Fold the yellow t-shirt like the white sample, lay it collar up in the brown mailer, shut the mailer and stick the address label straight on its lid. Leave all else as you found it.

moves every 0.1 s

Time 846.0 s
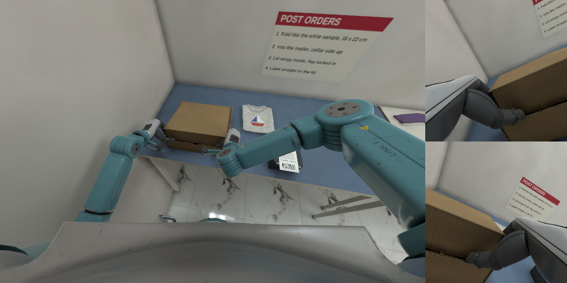C556 R517632338489591539545469584023t545511622i520549625m504549625e574563302 L448632349528590532508531405022t547488621i520451625m505451624e418609242

R500501501t501508500
Rt502502500 Lt499499500
hold
hold
R500502501 L500502500
R499503500501500500500 L500503499501500500500
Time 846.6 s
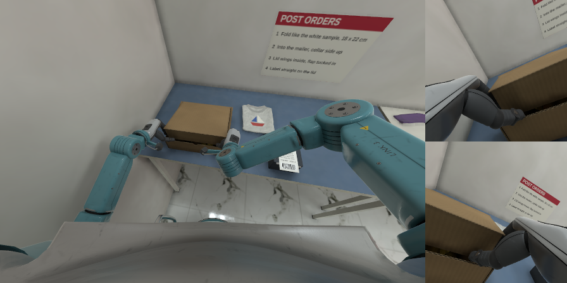C556 R517632338489591539545469584020t545514623i520549625m504549625e574563302 L448632349528590532508531405021t547487622i520451625m505451624e418609242

R499504500 L500504499
R499505500501500500500t503492498 L501505500501500500500
R499506500501500499500t502488498 L501506500
R499507500501500499500t502488498 L501507499501500500500
R499507500t503489498
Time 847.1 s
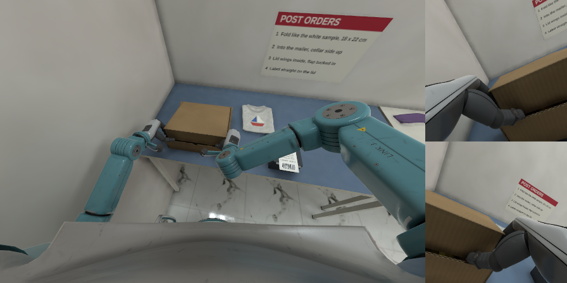C556 R517632339490590542545466582025t547509621i520548625m504548624e574564302 L447632350528589535508534406021t547487622i520451625m505451624e419609241

Rt503490498
Rt503490498 Lt501502500
Lt503505500
hold
Lt503505500
